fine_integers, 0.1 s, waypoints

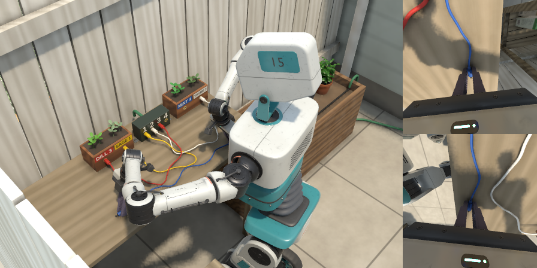R 295 -163 15, -10 -31 -95, 95 -30 0, 14. L 455 382 15, 9 31 -95, -96 28 0, 14. Base. Camera -405 1078 1511, 40 -57 -71, -83 -55 -2
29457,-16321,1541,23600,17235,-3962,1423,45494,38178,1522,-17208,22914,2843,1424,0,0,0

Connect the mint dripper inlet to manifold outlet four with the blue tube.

30286,-15766,5541,21669,18861,-3782,26,45773,35960,7522,-15483,23695,2305,22,-11,1,0
